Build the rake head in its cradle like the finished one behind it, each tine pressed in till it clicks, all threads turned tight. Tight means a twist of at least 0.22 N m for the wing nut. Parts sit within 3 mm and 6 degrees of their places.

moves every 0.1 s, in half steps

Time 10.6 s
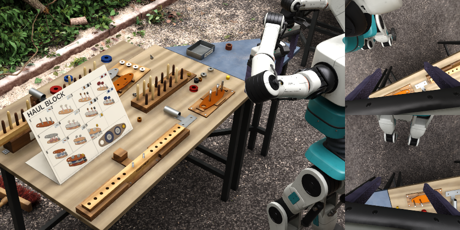C537 R626765697500600500417500444128e689713735 L595750625500600500417500444128e578702554

hold
B500500502
B500500509
B500500518
B500500526
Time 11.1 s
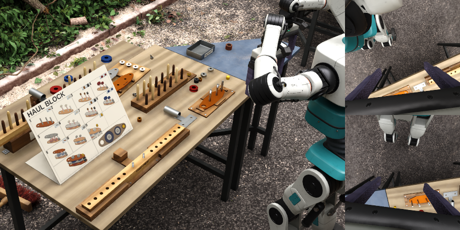C537 R624765695500600500420500441128e686713735 L595750622500600500420500440128e580702551

B500500534
R498500499 L501500498 B500500543
B500500550
B500500556
B500500562
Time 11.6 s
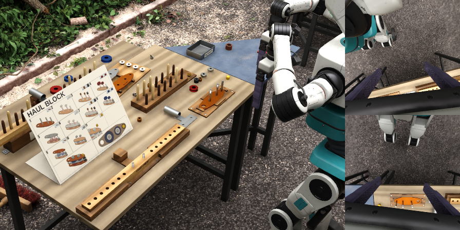C537 R612765681500600500432500427128e668713733 L598751604500600500432500427128e594702534

B501500568
B501500572
B500500575
R501500498 L501500498 B500500577
B500500579
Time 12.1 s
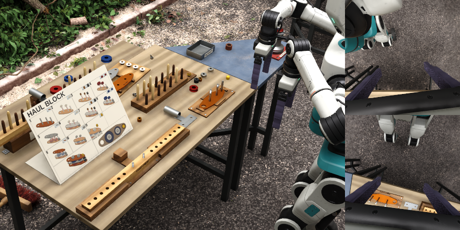C537 R600765657500600500456500410128e639712723 L608750579500600500456500410128e624703511

B500500580
B500500580
B500500578
B500500576
B500500572
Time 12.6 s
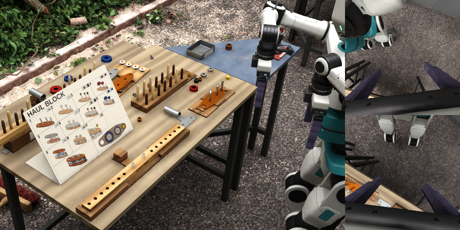C537 R595765629500600500485500401128e612712703 L626751558500600500485500401128e662703497

B501500568
B501500563
B500500558
B500500551
L500500500 B500500544
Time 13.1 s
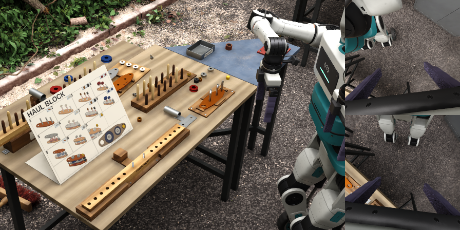C537 R597765608500600500508500400128e596712683 L644751545500600500508500400128e693703495

R499500502 B500500536
B500500528
B500500520
R499500502 B500500512
L497500501 B502500504
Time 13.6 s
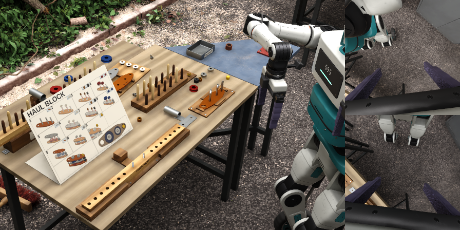C537 R598765601500600500516500401128e591712674 L650751542500600500516500401128e707703496

B510500501
B522500501
B534500503
B545500505
B553500506
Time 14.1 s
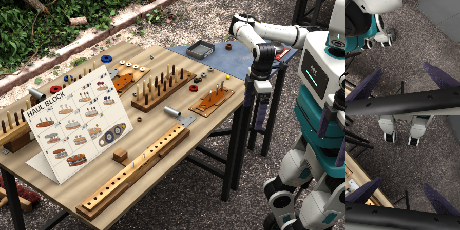C537 R582765597499600500517500401128e576712671 L634750539500600499517500401128e694702494

B559501507
B561501507
B561500507
B559500506
B554500506
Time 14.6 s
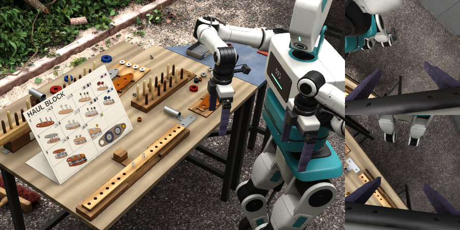C537 R549765589500600500519500402128e542713662 L603751532500600500519500402128e664702489

B546500505
B536500504
B525501503
B512500501
hold
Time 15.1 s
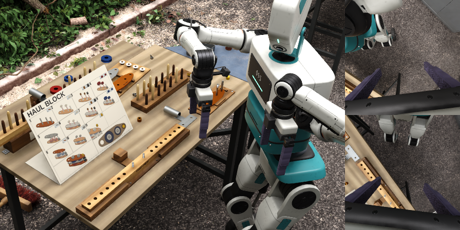C537 R535765584500600500520500402128e524713657 L589751528500600500521500402128e648702485

hold
hold
hold
hold
hold
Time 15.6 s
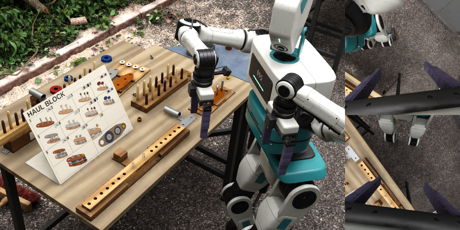C537 R535765585500600500520500402128e525713658 L590751529500600500521500402128e649702486

R499500506500500500460
R495508534500504500460e497486539
R492516569500510500460e493484574
R487518598500512500460e492502601
R485522618500514500460e497518617
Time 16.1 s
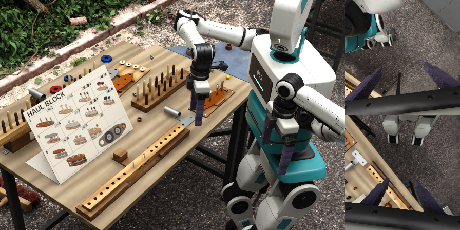C537 R533768602499600499513500401070e523711672 L590751529500600500521500402128e648702486

R484524624501516498460e507522627
R484524624501516498463
R483524626501518498500
R483524626503518499500
R483524626503518499500
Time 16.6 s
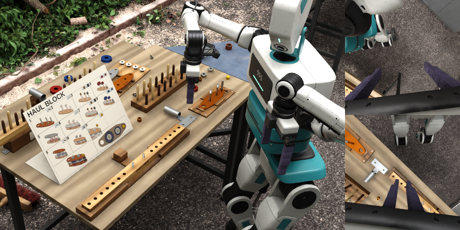C537 R529775637500600499497499400022e531719708 L590751529500600500521500402128e648702486

R483524626503518499500
R483524626503520499500e582522604
R484522624502520501500e592518594
R484522624500518500500e601520586
R483524626501518498500
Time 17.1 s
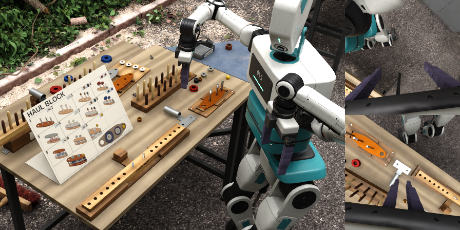C537 R525781671500600498479499402022e556725737 L590751529500600500521500402128e648702486

R482524625503520499500
R483524623502520501500
R483524623502518501500
R482524625503518499500
R482524625503518499500
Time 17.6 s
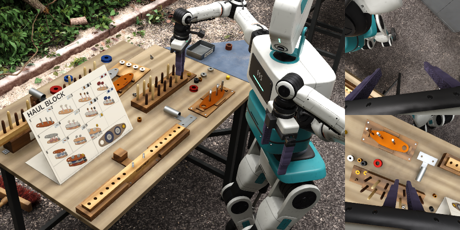C537 R521788706501600499461499408022e581729748 L590751529500600500521500402128e649702486

R483524623502518501500
R483526623502516501500
R483526623502516501500
R483524614504514502500
R484522599504512502500
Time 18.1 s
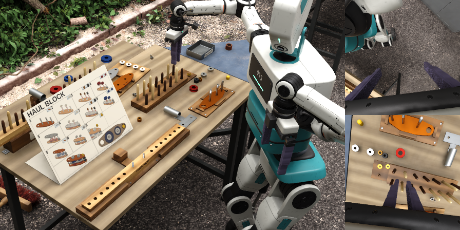C537 R517795739500600499448500415022e592729749 L590751529500600500521500402128e648702486

R489518578502510501500
R490514556502506501500
R493508528
hold
hold
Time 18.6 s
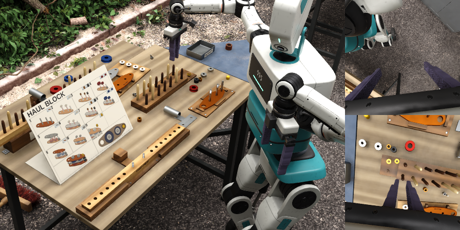C537 R516798749500600500445500417022e591728749 L590751529500600500521500402128e649702486

hold
R499522497e499506502
R499544497e497506501
R501556498e495502502
R500558500e493500501
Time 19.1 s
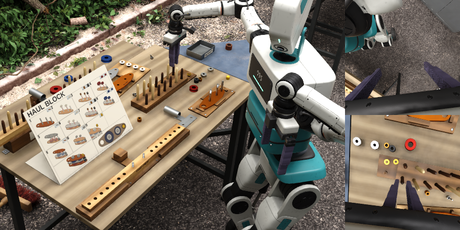C537 R516808749500600500445500417022e590729749 L590750529500600500521500402128e649702486

R500550500e493502501
R500538500
R500520500
hold
hold
R500500500500502500478
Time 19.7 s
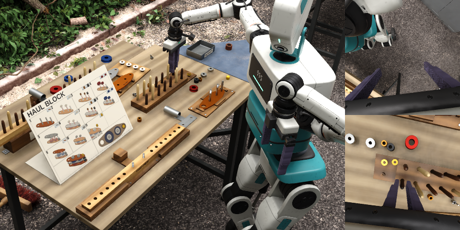C537 R516814749500600500445500417022e589729749 L590751529500600500521500402128e649702486

R500500500
hold
hold
R500494500
R500462500
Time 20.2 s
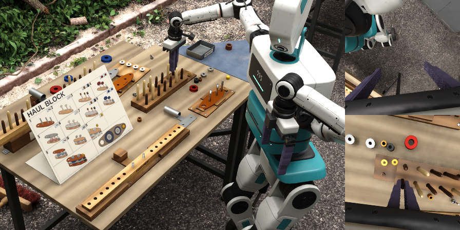C537 R516813749500600500444500417010e589729749 L590751529500600500521500402128e649702486

R501426498
R501398489
R503384474499500502500
R505396450
R504422422500502500500
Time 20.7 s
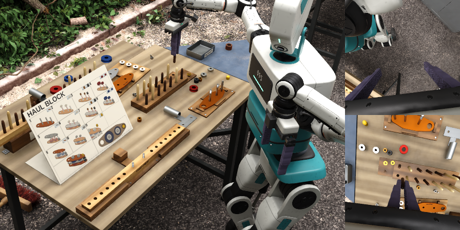C537 R517785741498600500444499417010e592729749 L590751529500600499521500402128e649702486

R499456394500502500500
R493484375
R490504369500500500500
R487514370499502502500
R484520372
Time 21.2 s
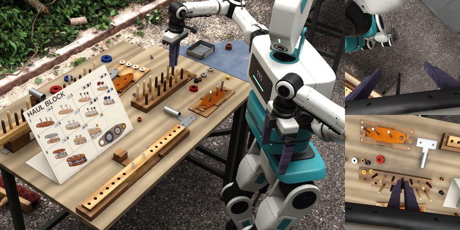C537 R514783707497600502442500418010e579729747 L590751529500600499521499402128e649702486

R482524371e416498470 Le498500499
R482526371e409496461
R481524373e406500451
R483528374498500499500e406504439
R481528373e406504430
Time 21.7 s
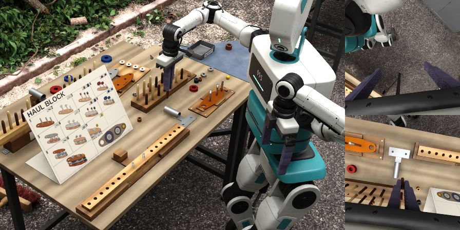C537 R508791671498600501442500418010e553729735 L590751529500600499521500402128e648702486

R481528373498500499500
R483528374
R486530376
R489532375498498499500
R491530383
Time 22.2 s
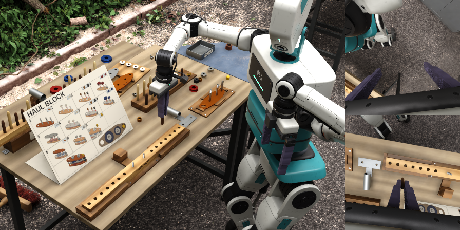C537 R504799636500600501443501418011e531733709 L590751529500600499521499402128e648702486

R493530396498500499500
R497526418
R500518443
R499510472497498501500
hold
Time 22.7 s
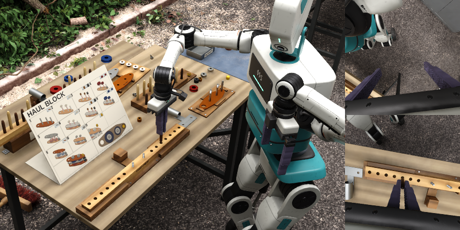C537 R503804620500600500443500418011e524736691 L590751529500600500521500402128e648702486

hold
hold
R500504500
R500510500
R500516500e500500500
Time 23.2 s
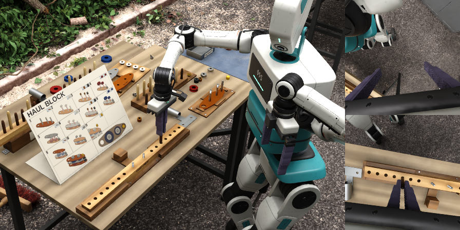C537 R503806620500600500443500418011e524737692 L590751529500600500521500402128e648702485

R502522501
R501526498
R500530500
R500530500
R500528500
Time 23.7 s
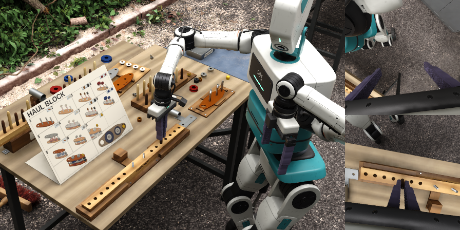C537 R503811620499600500444500417011e524739691 L590750529500600500521500402128e648702486

R499530502
R499528502
R499516502
R499508502
R499506502
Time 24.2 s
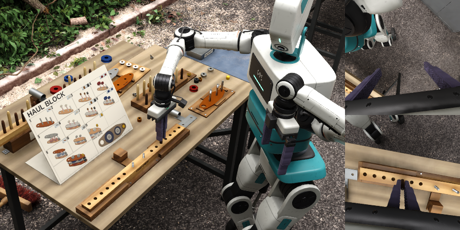C537 R503812620500600500444500417011e524739691 L590751529500600500521500402128e648702485

hold
hold
R500500500
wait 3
R500500500500500500511
hold
hold
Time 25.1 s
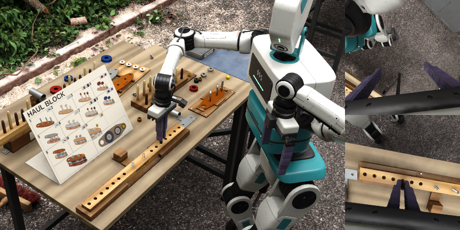C537 R503812620499600500444500417019e524739691 L590751529500600500521500402128e648702486

hold
R500490500
R500464500
R501446503
R502448505
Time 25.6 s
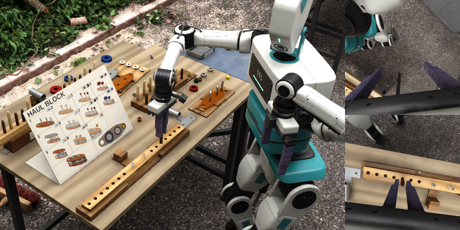C537 R503806620499600500444500417022e524736692 L590751529500600500521500402128e648702486

R503460520
R509474550501502498500
R513482580
R518486604
R522486617
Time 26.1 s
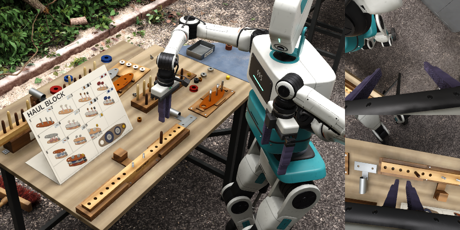C537 R506798637500600500443500418022e530733708 L590751529500600500521500402128e648702485

R522486622501502498500
R522486622
R524488623
R524490623501502498500
R522490622
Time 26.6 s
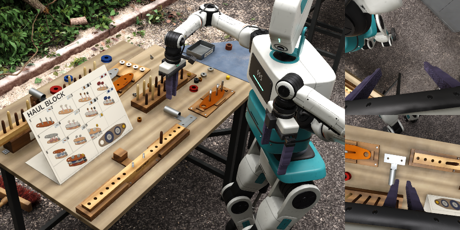C537 R513794671500600500442500419022e553731734 L590751529500600500521500402128e648702485

R522492622
R522496622
R522498622500502500500
R521500623
R521504623503502499500
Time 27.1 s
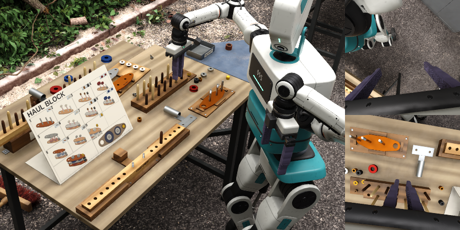C537 R520793705500600499441499419022e582729748 L590751529500600500521500402128e648702485

R520508621e578498516
R519512618e568500510
R517514610e554502505
R515516593502502501500
R510514569
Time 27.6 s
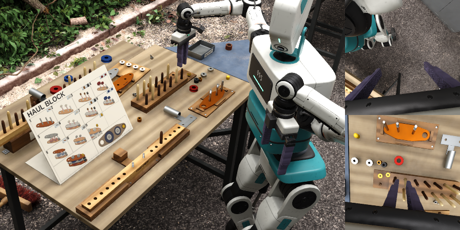C537 R525796736500600499440500420022e599728750 L590751529500600500521500402128e648702486

R506510547
R502504522
hold
R500500500
hold
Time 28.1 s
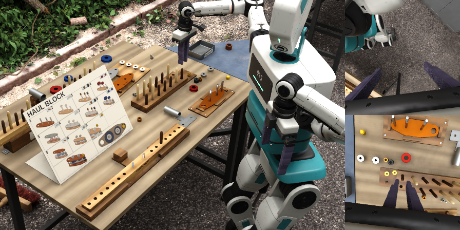C537 R526798742500600500440500420022e601728749 L590751529500600500521500402128e648702486

R500508500
R501530498
R501548498
R498556499
R498554499
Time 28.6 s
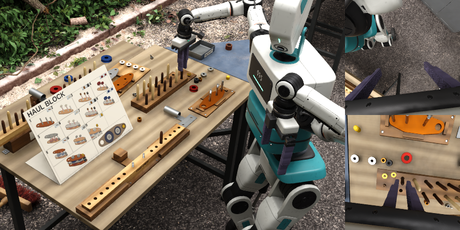C537 R526809742500600500440500420022e600728749 L590751529500600500521500402128e648702486

R500546500
R500532500
R500516500
hold
hold
R500498500500500500478
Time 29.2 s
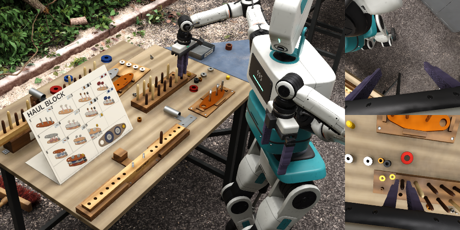C537 R526814742500600500440500420022e598727750 L590751529500600500521500402128e648702486

hold
hold
hold
R500498500
R500472500e506506501
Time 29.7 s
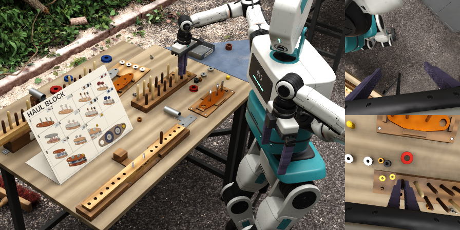C537 R526814742500600500440500420010e598727750 L590751529500600500521500402128e648702486

R501440498e512506500
R504424480498504499500e512502500
R508424452498508499500e503504499
R509442421498512499500
R508462395496514498500
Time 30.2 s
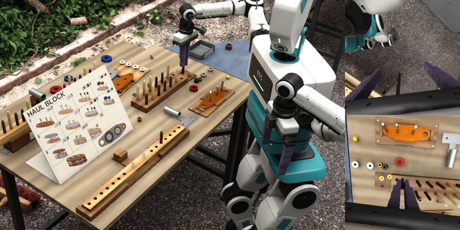C537 R528796731500600500435499424010e601728750 L590751529500600500521500402128e648702486

R502482380497518496500
R495498376497520496500
R488508377496522498500
R481510377496524500500
R475512379498526499500
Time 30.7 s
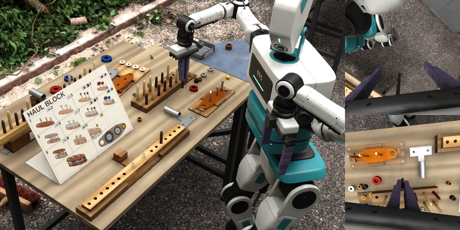C537 R525795698501600498422500438010e581729748 L590751529500600499521499402128e648702486

R470514381498528499500
R467512381498528499500e388508450
R469510382500528500500e389504436
R470510381501528503500e396506427
R470510381501528503500e405508420
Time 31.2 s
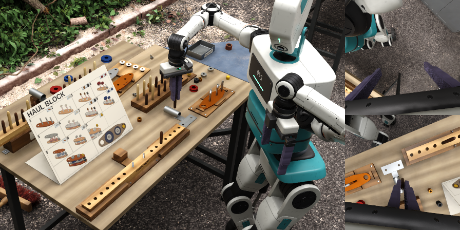C537 R516798665501600499408501461010e550732732 L590751529500600499521500402128e648702486

R473510380499526502500e412504408
R474510381500526500500e422508402
R478512387502522501500e436510405
R483516399501518503500
R488518423499514502500
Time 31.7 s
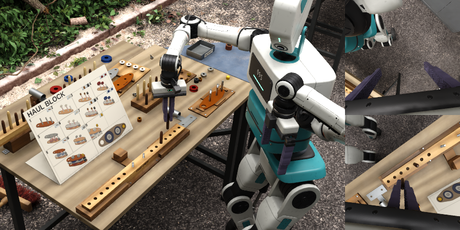C537 R509802633501600500402501482010e529734705 L590751529500600500521500402128e648702485

R492520448499512502500
R497514473
R499506493
hold
hold
